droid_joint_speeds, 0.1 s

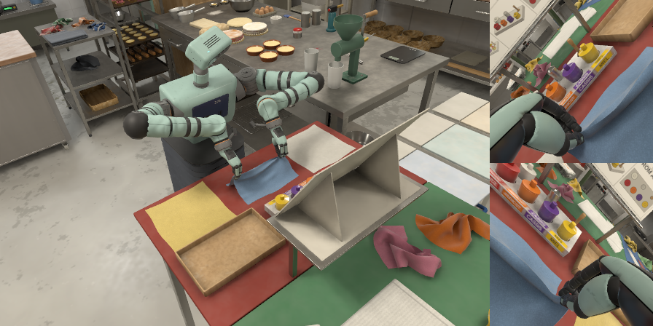R joints 125 64 -101 131 -139 85 -100, 477 -112 925, -1 1 -100, 100 -7 -1, 0, tips 13 39 103, 19 45 106, 3 43 105. L joints 95 60 -67 128 92 -106 120, 489 96 924, 0 0 -100, -100 7 0, 0, tips 13 -37 103, 17 -48 104, 4 -44 105. Torso joints 153. Base. Camera 1391 -661 1828, -66 43 -62, 59 80 -7

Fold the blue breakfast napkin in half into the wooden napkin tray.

[0.01, 0.00, 0.00, 0.01, 0.00, 0.01, 0.01, 1.00, 0.000, 0.000, 0.000, 0.000, 0.000, 0.000, 0.000, 0.000, 0.000, 0.01, 0.00, 0.00, 0.01, 0.00, 0.00, 0.01, 1.00, 0.000, 0.000, 0.000, 0.000, 0.000, 0.000, 0.000, 0.000, 0.000, 0.000, 0.000, 0.000, 0.00]
